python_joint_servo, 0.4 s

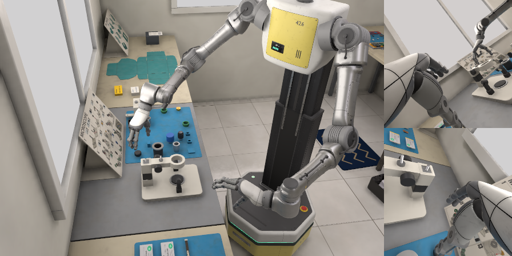R joints 23 39 -29 84 36 -51 16, 684 -358 903, -1 1 -100, 98 22 0, 95, tips 10 -5 134, 26 107 136, 7 107 135, -11 43 71. L joints 25 23 -8 64 112 -62 -92, 672 157 928, 30 -68 -67, -27 61 -74, 104, tips 9 10 133, 25 -112 135, 6 -113 135, -11 -113 131. Torso joints 917. Base. Camera 1396 696 1891, -57 -57 -59, -71 70 1
right.servo_j([0.398, 0.683, -0.510, 1.466, 0.636, -0.893, 0.271])
right.gripper.move(0.095)
right.move_thumb(0.010, -0.005, 0.134)
right.move_index(0.026, 0.107, 0.136)
right.move_middle(0.007, 0.107, 0.135)
right.move_ring(-0.011, 0.043, 0.071)
left.servo_j([0.433, 0.401, -0.136, 1.109, 1.957, -1.089, -1.602])
left.gripper.move(0.104)
left.move_thumb(0.009, 0.010, 0.133)
left.move_index(0.025, -0.112, 0.135)
left.move_middle(0.006, -0.113, 0.135)
left.move_ring(-0.011, -0.113, 0.131)
torso.move(0.917)
base.move(0.000, 0.000, 0.000)

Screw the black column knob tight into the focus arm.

right.servo_j([0.329, 0.591, -0.429, 1.324, 0.390, -0.836, 0.489])
right.move_thumb(0.009, -0.005, 0.134)
right.move_middle(0.007, 0.108, 0.135)
left.servo_j([0.433, 0.401, -0.136, 1.108, 1.956, -1.089, -1.603])
left.move_middle(0.007, -0.113, 0.135)
